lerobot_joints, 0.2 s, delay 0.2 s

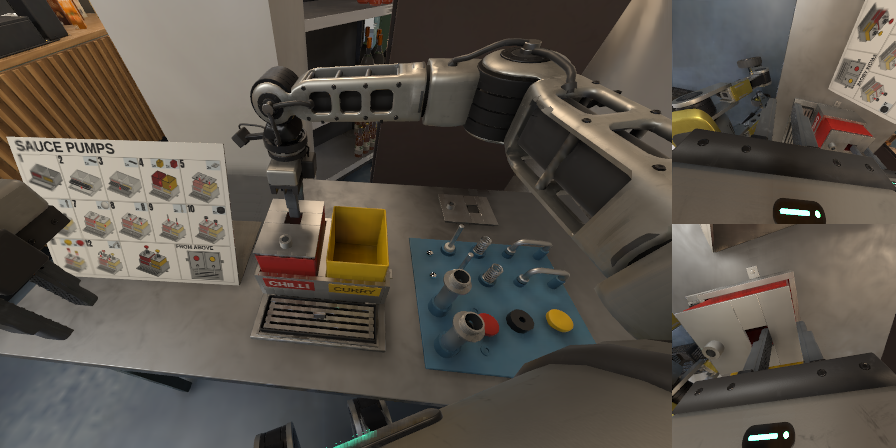R joints 91 19 -96 82 -88 85 -5, 484 -53 917, 0 0 -100, 93 -37 0, 35. L joints 116 62 -95 138 -68 93 -36, 281 200 1032, 0 0 -100, 92 -38 0, 22. Torso joints 397. Base. Head -17 49. Camera 115 -23 1267, 63 -19 -75, -29 -96 0
{"right_j1.pos": 90.7, "right_j2.pos": 18.8, "right_j3.pos": -95.7, "right_j4.pos": 82.2, "right_j5.pos": -88.4, "right_j6.pos": 85.0, "right_j7.pos": -4.9, "right_grip.pos": 32, "left_j1.pos": 115.7, "left_j2.pos": 61.6, "left_j3.pos": -94.7, "left_j4.pos": 137.7, "left_j5.pos": -68.5, "left_j6.pos": 93.0, "left_j7.pos": -36.5, "left_grip.pos": 20, "t1.pos": 396.8, "forward.pos": 0.0, "left.pos": 0.0, "turn_left.pos": 0.0, "pan.pos": -17.1, "tilt.pos": 48.7}

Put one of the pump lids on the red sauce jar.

{"right_j1.pos": 90.2, "right_j2.pos": 18.8, "right_j3.pos": -95.9, "right_j4.pos": 82.1, "right_j5.pos": -88.8, "right_j6.pos": 84.4, "right_j7.pos": -4.9, "right_grip.pos": 0, "left_j1.pos": 115.6, "left_j2.pos": 61.6, "left_j3.pos": -94.7, "left_j4.pos": 137.6, "left_j5.pos": -68.5, "left_j6.pos": 93.0, "left_j7.pos": -36.5, "left_grip.pos": 20, "t1.pos": 396.8, "forward.pos": 0.0, "left.pos": 0.0, "turn_left.pos": 0.0, "pan.pos": -17.2, "tilt.pos": 48.7}
